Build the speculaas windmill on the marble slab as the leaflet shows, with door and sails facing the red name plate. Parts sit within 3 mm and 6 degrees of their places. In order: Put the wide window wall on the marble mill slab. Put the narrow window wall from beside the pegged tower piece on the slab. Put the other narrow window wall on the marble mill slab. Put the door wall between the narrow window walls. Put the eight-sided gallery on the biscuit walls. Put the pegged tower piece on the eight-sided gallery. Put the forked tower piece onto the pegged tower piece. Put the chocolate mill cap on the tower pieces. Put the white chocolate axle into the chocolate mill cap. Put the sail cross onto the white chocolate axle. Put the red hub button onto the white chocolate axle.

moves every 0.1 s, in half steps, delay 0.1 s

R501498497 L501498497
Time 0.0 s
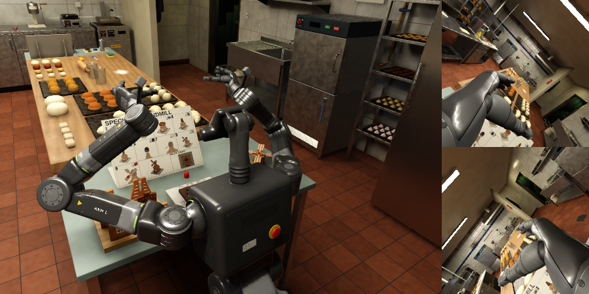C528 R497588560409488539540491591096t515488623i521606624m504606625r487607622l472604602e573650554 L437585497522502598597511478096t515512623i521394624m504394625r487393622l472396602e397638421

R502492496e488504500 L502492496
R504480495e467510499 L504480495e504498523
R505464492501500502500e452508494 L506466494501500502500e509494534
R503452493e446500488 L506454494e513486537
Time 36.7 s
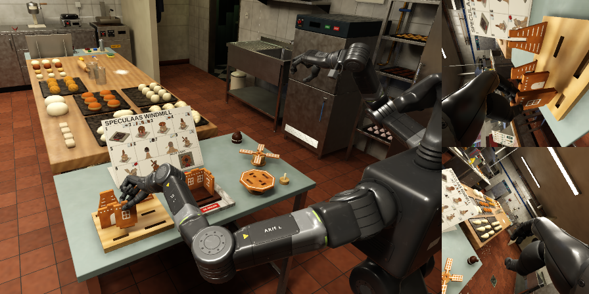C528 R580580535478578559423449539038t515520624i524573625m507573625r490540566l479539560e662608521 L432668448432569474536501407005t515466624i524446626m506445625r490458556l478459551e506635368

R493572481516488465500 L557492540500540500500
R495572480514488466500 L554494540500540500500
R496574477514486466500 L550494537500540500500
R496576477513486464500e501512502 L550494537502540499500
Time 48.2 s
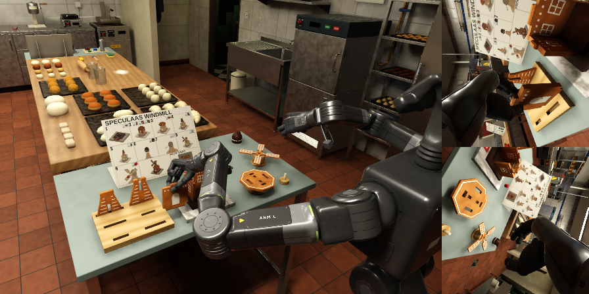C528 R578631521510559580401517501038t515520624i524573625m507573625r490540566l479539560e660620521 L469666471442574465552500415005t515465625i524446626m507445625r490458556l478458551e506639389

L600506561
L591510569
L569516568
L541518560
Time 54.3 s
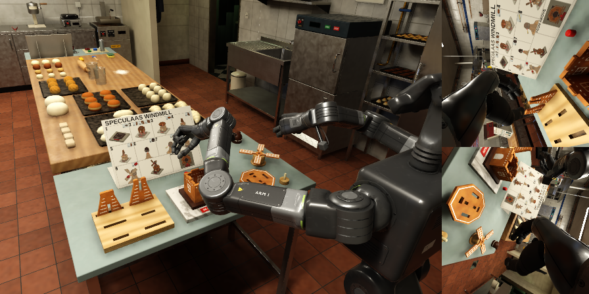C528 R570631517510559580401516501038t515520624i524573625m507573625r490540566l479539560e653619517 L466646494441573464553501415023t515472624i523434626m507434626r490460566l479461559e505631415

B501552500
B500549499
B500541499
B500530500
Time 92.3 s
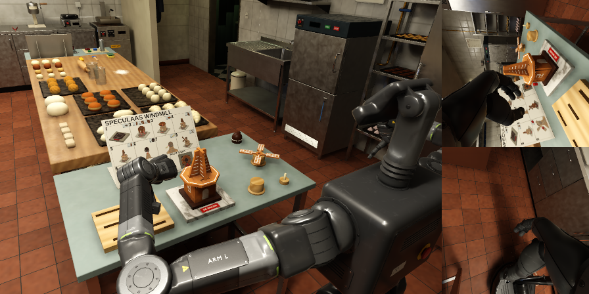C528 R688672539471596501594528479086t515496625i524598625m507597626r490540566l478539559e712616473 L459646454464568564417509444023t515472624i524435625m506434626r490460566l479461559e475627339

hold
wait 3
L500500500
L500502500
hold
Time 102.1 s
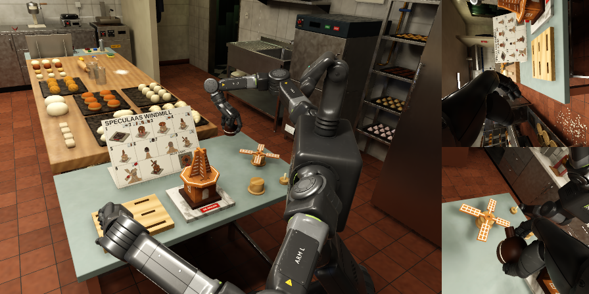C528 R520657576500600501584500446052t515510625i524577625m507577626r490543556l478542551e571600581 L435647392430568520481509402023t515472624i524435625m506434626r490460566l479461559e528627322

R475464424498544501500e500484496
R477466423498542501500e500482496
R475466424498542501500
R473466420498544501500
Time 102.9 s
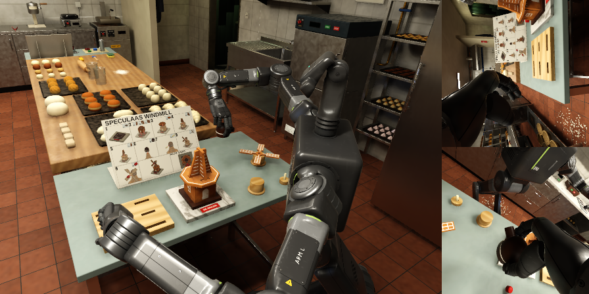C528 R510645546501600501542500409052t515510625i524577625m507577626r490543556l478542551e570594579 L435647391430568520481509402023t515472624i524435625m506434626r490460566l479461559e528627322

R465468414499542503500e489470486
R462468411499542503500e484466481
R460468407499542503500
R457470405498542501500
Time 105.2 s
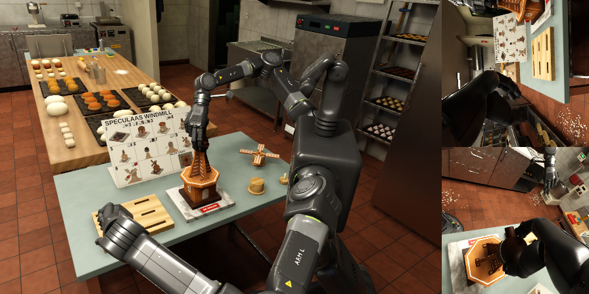C528 R489637502500600500477500403052t515510625i524577625m507577626r490543556l478542551e556579567 L435647391430568520481509402023t515472624i524435625m506434626r490460566l479461559e528627322

R502510496503500505500
R502512499
R501516502
R501516502
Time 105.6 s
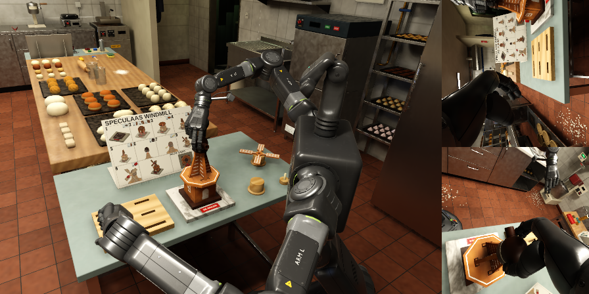C528 R489639502498600502477501403052t515510625i524577625m507577626r490543556l478542551e556579567 L435647391430568520481509402023t515472624i524435625m506434626r490460566l479461559e528627322

R501516502
R503514501
R504510502
Re500492496
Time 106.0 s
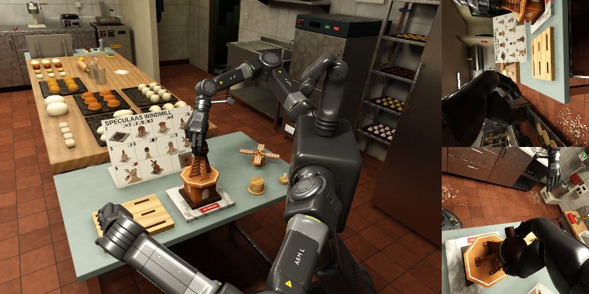C528 R488643502498600502477501403052t515510625i524577625m507577626r490543556l478542551e555580567 L435647391430568520481509402023t515472624i524435625m506434626r490460566l479461559e528627322

hold
R501500502
hold
R501500502501500497500t500507500i500497500m500496499
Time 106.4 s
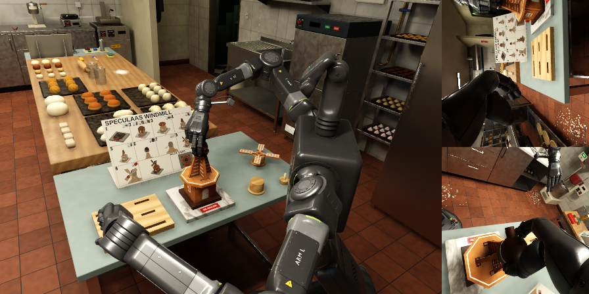C528 R489643502497600502477501403052t515510625i524577625m507577626r490543556l478542551e555579567 L435647391430568520481509402023t515472624i524435625m506434626r490460566l479461559e528627322

R501500502500500496500t500501500i500501500m500500501
R501502502500500496500t500499500m500501500
Rt500499500i500502500m500502500
Rt500498500i500502500m500502499
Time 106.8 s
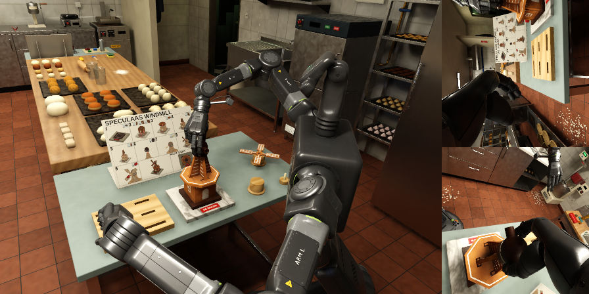C528 R488643502500600502477501403055t515509625i524579625m507578626r490543556l478542551e554579566 L435647391430568520481509402023t515472624i524435625m506434626r490460566l479461559e528627322

Rt500498500i500503500m500503500
Rt500493500i500509500m500510500r500498504l501498502
Rt500495500i500509500r500499503l500499503
Rt500498500r500498507l501498506
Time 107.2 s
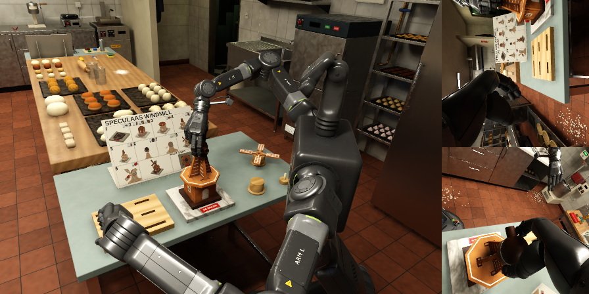C528 R489644502500600502477502403066t515504625i524585625m507585626r490542557l478541552e554579566 L435647391430568520481509402023t515472624i524435625m506434626r490460566l479461559e528627322

R501496502r500499504l500499504
R501494502t500502500r500500504
R502484503r500500502l500500502
R504468502500500504500r500500502
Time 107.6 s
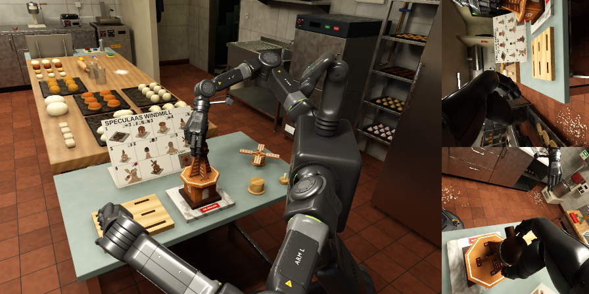C528 R488643502500600502477502403071t515504625i524589625m507589626r490541562l478540556e554579566 L435647391430568520481509402023t515472624i524435625m506434626r490460566l479461559e528627322

R504452502r500500502
R504446500r500500502l500500501
R504442502r500499501l500500501
R508440505500496500500r500499501
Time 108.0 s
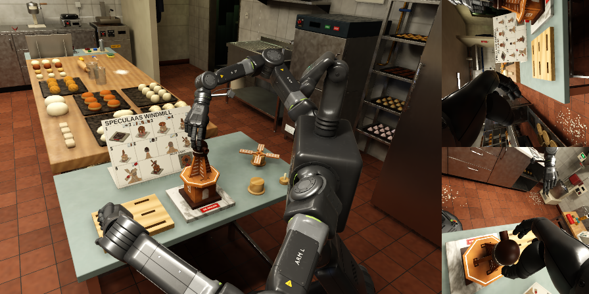C528 R489635502498600502476501403070t515504625i524589625m507589626r490541565l478540558e557577566 L435647391430568520481509402023t515472624i524435625m506434626r490460566l479461559e528627322

R527448521500486500500
R554470542499476498500l501499501
R569502556499470498500
R569534561499464498500
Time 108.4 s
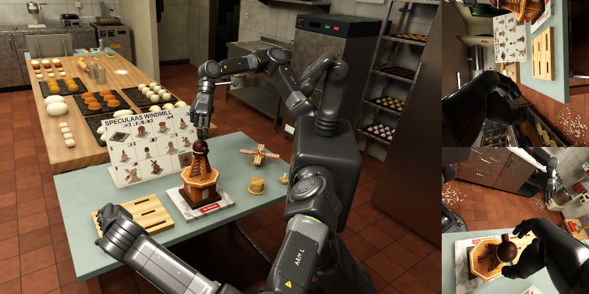C528 R495626506498600501487501401070t515504625i524589625m507589626r490540566l479539559e561576568 L434647391430568520481509402023t515472624i524435625m506434626r490460566l479461559e528627322

R562562556499462498500
R549576550501462497500
R538588545500464496500
R528596539501466497500
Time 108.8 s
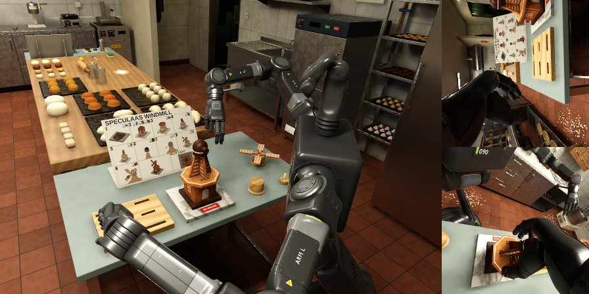C528 R506638517498600501512501401070t515504625i524589625m507589626r490540566l479539560e568585576 L435647391430568520481509402023t515472624i524435625m506434626r490460566l479461559e528627322

R524596537499474498500
R522590536500484500500e506550517
R520572533e512544516
R519554528
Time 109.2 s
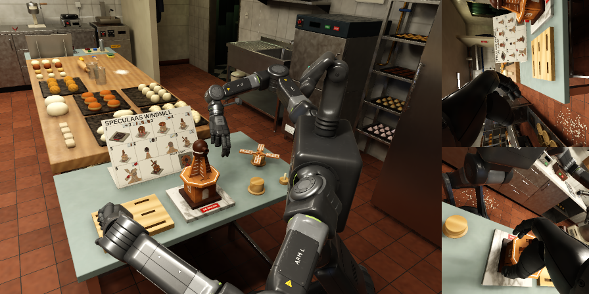C528 R511657524499600500527500404070t515504625i524589625m507589626r490540566l479539560e568595579 L435647391430568520481509402023t515472624i524435625m506434626r490460566l479461559e528627322

R516530519
R510512508
hold
hold
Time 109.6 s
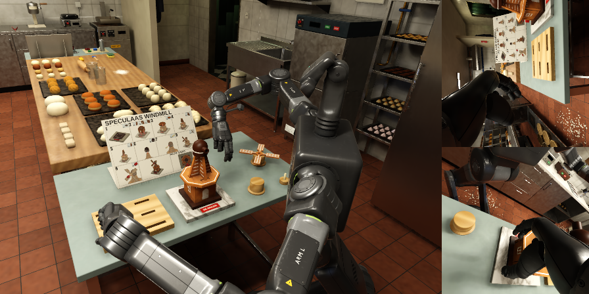C528 R513662527499600500527500404070t515504625i524589625m507589626r490540566l479539560e571600581 L435647391430568520481509402023t515472624i524435625m506434626r490460566l479461559e528627322

hold
hold
B496500500
B487501500
B475502500
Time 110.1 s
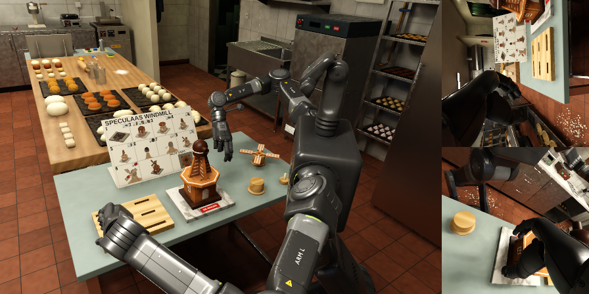C528 R513663527499600500527500404070t515504625i524589625m507589626r490540566l479539560e571599581 L435647391430568520481509402023t515472624i524435625m506434626r490460566l479461559e528627322

B462502500
B451502500
B444503500
R505498501500500500500 B441503500
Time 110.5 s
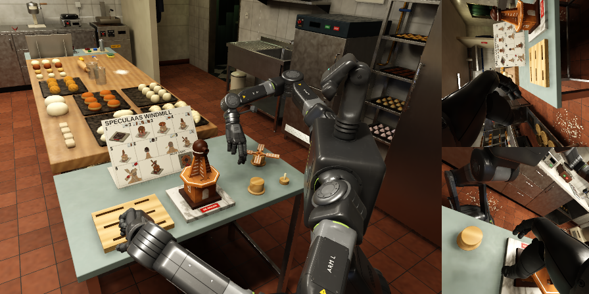C528 R530662522499600500527500404070t515504625i524589625m507589626r490540566l479539560e586599577 L452647386430568520481509402023t515472624i524435625m506434626r490460566l479461559e543627318

B439503500
B443503500
B448503500
B457503500
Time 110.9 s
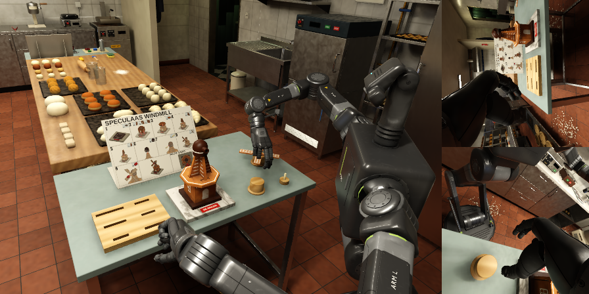C528 R554662515499600500527500404070t515504625i524589625m507589626r490540566l479539560e609599570 L476647379430568520481509402023t515472624i524435625m506434626r490460566l479461559e566627311

B467502500
B478501500
hold
hold
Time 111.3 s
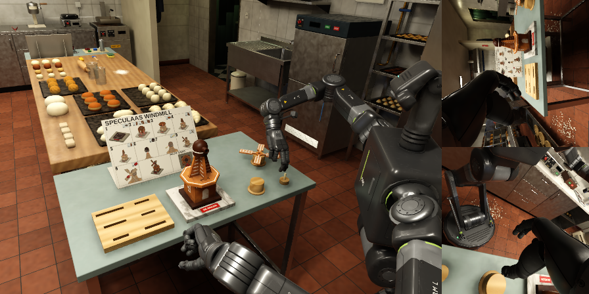C528 R567662511499600500527501404070t515504625i524589625m507589626r490540566l479539560e623599565 L489646375429568520481509402023t515472624i524435625m506434626r490460566l479461559e580627307

hold
hold
hold
hold
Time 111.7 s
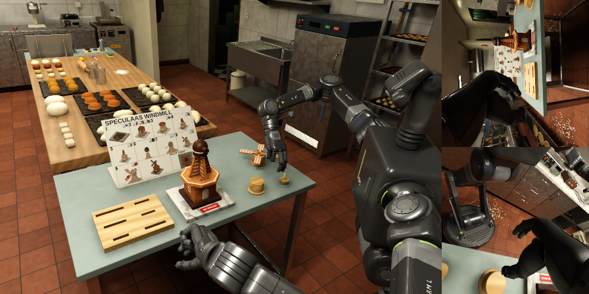C528 R565663511500600500527500404070t515504625i524589625m507589626r490540566l479539560e624599565 L487647376430568520481509402023t515472624i524435625m506434626r490460566l479461559e581627307

hold
hold
hold
R512496521500496500500t500502500i500496500m500497500
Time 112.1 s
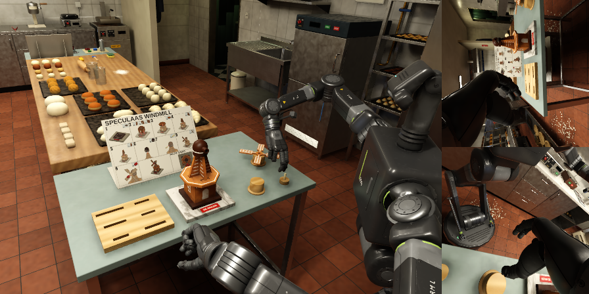C528 R566662511499600500527500404070t515504625i524589625m507589626r490540566l479539560e624599565 L488647375430568520481509402023t515472624i524435625m506434626r490460566l479461559e581627307

R527496542500492500500t500508500i500491500m500491500
R543510563500486500500t500510500i500488500m500488500
R551530577500482500500t500510500i500488500m500488500e549538515
R553550585501478497500t500510500i500495500m500494500e546546514
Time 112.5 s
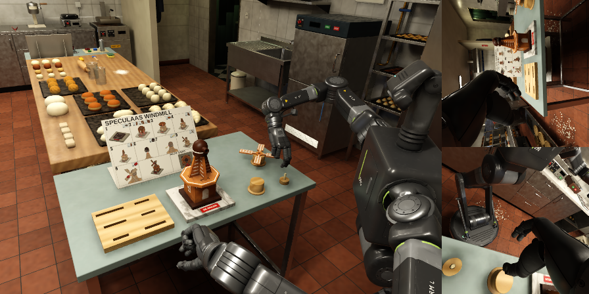C528 R570662518499600500532500405056t515510625i524581625m507582626r490540566l479539560e629602567 L487647375430568520481509402023t515472624i524435625m506434626r490460566l479461559e581627307

R550558582501478497500t500498500e541538510
R543564572501478497500t500503499i500497500m500497499l500500499
R539566561502480499500t500501500i500498500m500498500l500501500
R527562542502486499500t500502500i500499500e512526504
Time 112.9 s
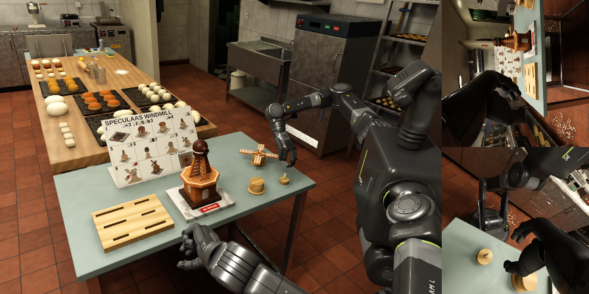C528 R581675535500600500547500412043t515516624i524574625m507574625r490540566l479539559e638609569 L488647376430568520481509402023t515472624i524435625m506434626r490460566l479461559e581627307

R517550525502490499500t500507499i499497499m500496499r500500499l500500499
R506530510t500501500i500499500m500499500r499500500l500499500
Rt500506499i500497500m500498499r500500499l500500499
Rt500499500i500501500m500502500r500500501l500500501
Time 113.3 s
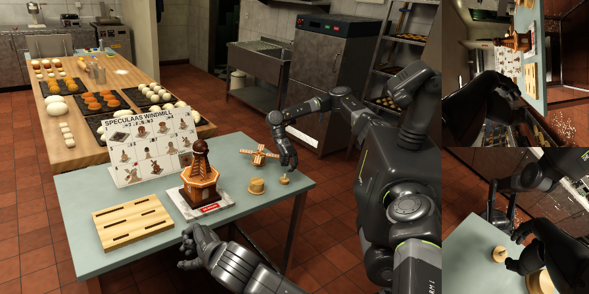C528 R584684540500600500552500415036t515520624i524572625m507572625r490540565l479539559e639613569 L488647376430568520481509402023t515472624i524435625m506434626r490460566l479461559e581627307

Ri500501500
hold
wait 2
R499500498
hold
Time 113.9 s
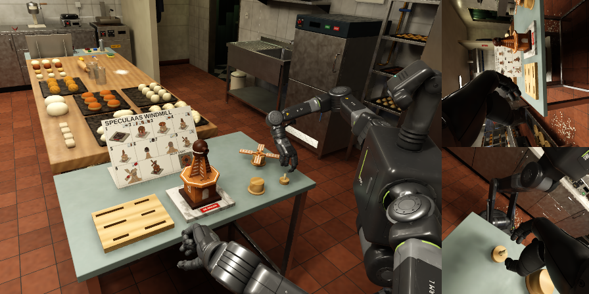C528 R584684539501600501552500415038t515520624i524573625m507573625r490540566l479539560e639613569 L488647376430568520481509402023t515472624i524435625m506434626r490460566l479461559e581627307

hold
R500498500
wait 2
R503514501t500504500i500496500m500496500
R503532501
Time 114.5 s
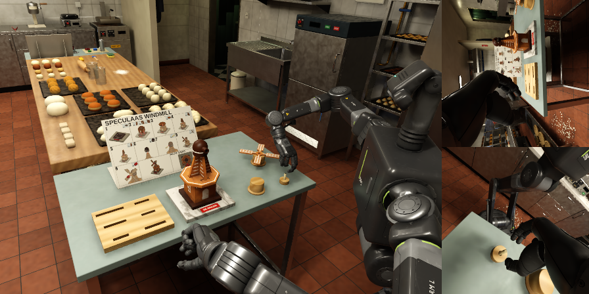C528 R584684539500600501552500415038t515520624i524573625m507573625r490540566l479539560e638613569 L488647376430568520481509402023t515472624i524435625m506434626r490460566l479461559e581627307

R503542501i500496500m500496500
R501540502t500503500i500496500m500496500
R503532501t500503500i500496500m500496500
R502524499i500496500m500496500
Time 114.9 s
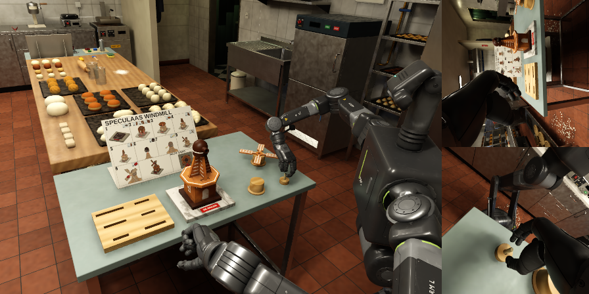C528 R584692539501600501552500415028t515525624i524568625m507568625r490540566l479539560e637614569 L488647376430568520481509402023t515472624i524435625m506434626r490460566l479461559e581627307

Rt500503500i500496500m500496500
R500504500t500503500i500496500m500496500
Rt500503500i500496500m500496500
Rt500503500i500496500m500496500
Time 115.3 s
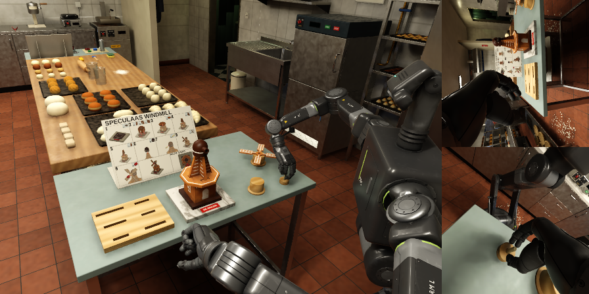C528 R584694539501600501552500415020t515528624i524563625m507563625r490540566l479539560e636615569 L488647376430568520481509402023t515472624i524435625m506434626r490460566l479461559e581627307

Rt500504500i500496500m500496500
Ri500496500m500496500
R500498500t500504500i500495500m500496500
Rt499504500i500495500m500496500
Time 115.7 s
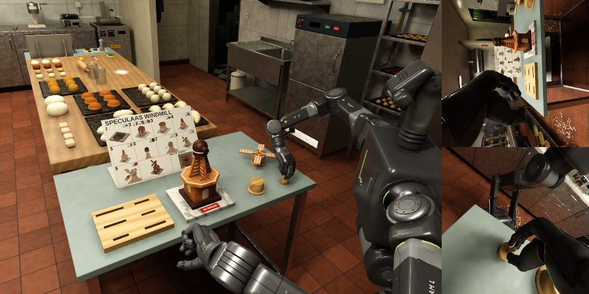C528 R584694539501600501552500415011t516532624i524558625m507558625r490540566l479539560e636615569 L488647376430568520481509402023t515472624i524435625m506434626r490460566l479461559e581627307

Ri500495500m500496500
Rt500504500i500495500m500495500
Rt500504500m500495500
Rt500503499i499499499m500499499r500500499
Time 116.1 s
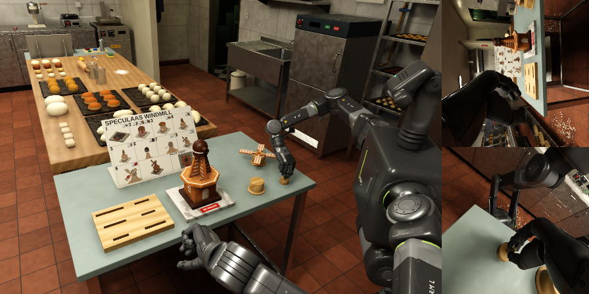C528 R584694539501600501552500414004t515535624i524553626m507554625r490540566l479539560e636615569 L488647376430568520481509402023t515472624i524435625m506434626r490460566l479461559e581627307

Rt501507497i499498498m499498498r500500498l500500498
R500488500t501512496i499496498m499497497r500500497l501500497
R500468500t501510496r500500497
R493446492505502504500m500495498r500500497l501501497
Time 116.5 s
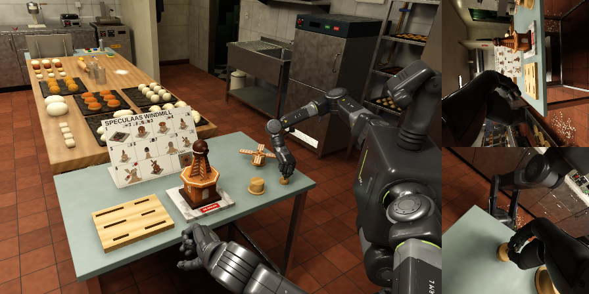C528 R584693539501600501552500415001t515537623i524552625m506554625r490540564l479539558e636615569 L488647376430568520481509402023t515472624i524435625m506434626r490460566l479461559e581627307

R479432477511504510500t500508498i498495498r500500497
R462426460516504516500r500500497l500500498
R448426445520506518500r500500497l500500498e476470496
R436432436525506522500e461460493
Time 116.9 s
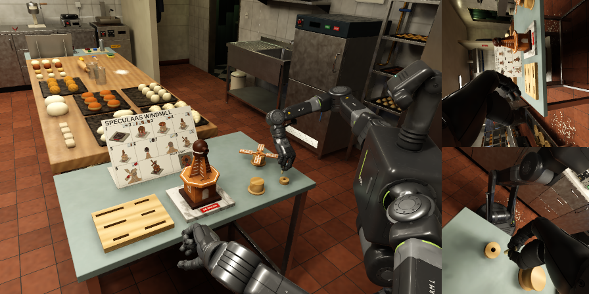C528 R580682536495600507550508414000t515537624i523552625m506554625r490540561l479540555e638613569 L488647376430568520481509402023t515472624i524435625m506434626r490460566l479461559e581627307

R432438434526508524500m499494497r500501497l500501498e449456489
R432446434527508526500e439458483
R435450434528508527500e435454478
R436454436528506527500t500509497r499501498l500501498e429450471
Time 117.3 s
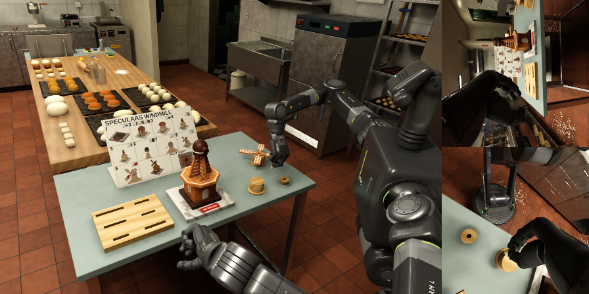C528 R565668522479594528541534416000t515537624i523552625m505553625r490541558l479541553e628605567 L487647376430568520481509402023t515472624i524435625m506434626r490460566l479461559e581627307

R437458438528506527500e427446464
R438460439528508527500
R439462441528508527500r500502499
R437464442528508527500
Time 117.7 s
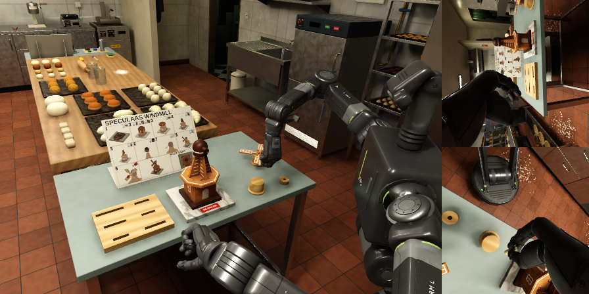C528 R552660511465581547529557423000t515538624i523552625m505553625r490542556l478542551e613594560 L487647376430568520481509402023t515472624i524435625m506434626r490460566l479461559e581627307

R435466443528506527500
R435466443528506527500
R434466444528506527500
R431466444528508527500e431454404
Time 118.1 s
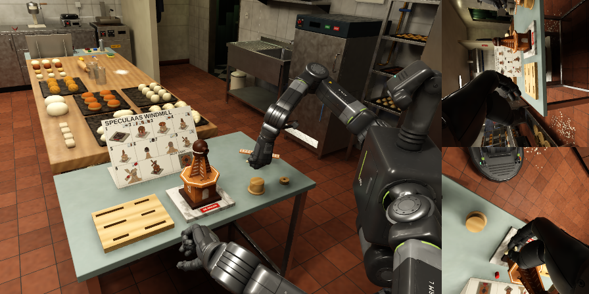C528 R538653500454563563514575435000t515538624i523552625m505553625r490543556l478542551e598585547 L487647375430568520481509402023t515472624i524435625m506434626r490460566l479461559e581627307

R425466442528508527500t499509497
R422466440528508527500
R417466440528506527500
R413466445527506526500
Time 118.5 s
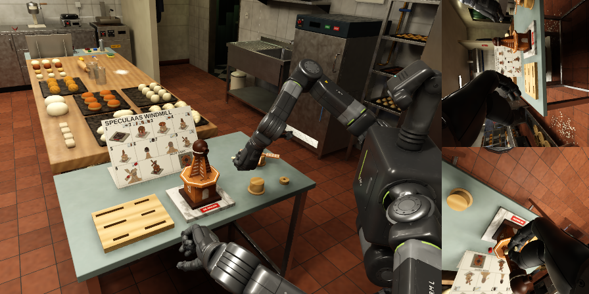C528 R523645489449541576496587451000t515538624i523552625m505553625r490543556l478542551e584577527 L487647375430568520481509402023t515472624i524435625m506434626r490460566l479461559e581627307

R411468453525504522500
R419474470520504518500
R435484493515502514500
R457492507510502508500
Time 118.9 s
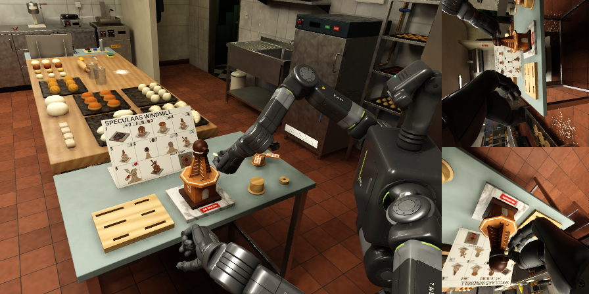C528 R507640481448523582483592464000t515538624i523552625m505553625r490543556l478542551e575578508 L487647375430568520481509402023t515472624i524435625m506434626r490460566l479461559e581627307

hold
hold
hold
Rt498508497
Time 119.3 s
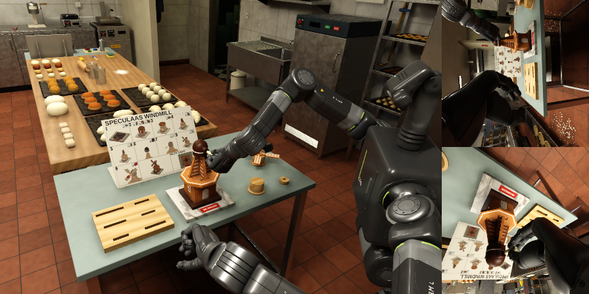C528 R502639481448517584480593468000t515538624i523552625m505553625r490543556l478542551e573579504 L487647376430568520481509402023t515472624i524435625m506434626r490460566l479461559e581627307

hold
hold
R502498503
R505498504
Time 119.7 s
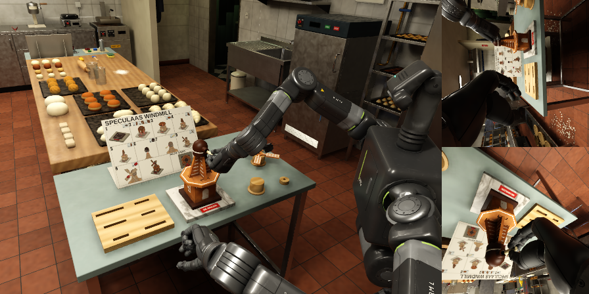C528 R502639481448517584480593468000t514537624i523551625m505553625r490543556l478542551e573579504 L487647375430568520481509402023t515472624i524435625m506434626r490460566l479461559e581627307

R505498504
hold
hold
R501498506496498500500
R501498509493498497500
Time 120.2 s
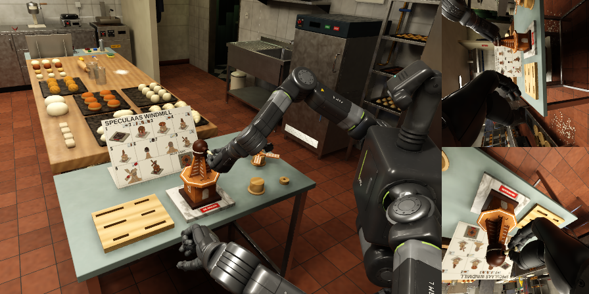C528 R502639482448517584480593468000t514537624i523551625m505553625r490543556l478542551e573579505 L487647375430568520481509402023t515472624i524435625m506434626r490460566l479461559e581627307

R499498514493498497500
R498500515
R495502515
R494502513
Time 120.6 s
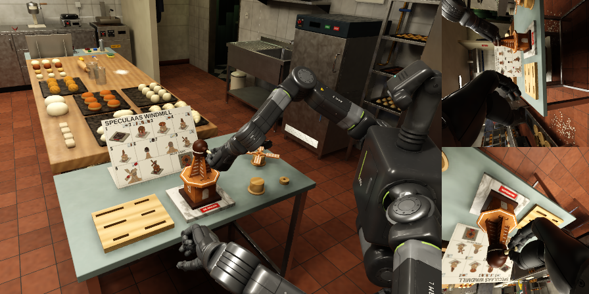C528 R501639484447521582481592465000t514537624i523551625m505553625r490543556l478542551e574579508 L487647375430568520481509402023t515472624i524435625m506434626r490460566l479461559e581627307

R494500513
R495500515
R496500512
R497500511
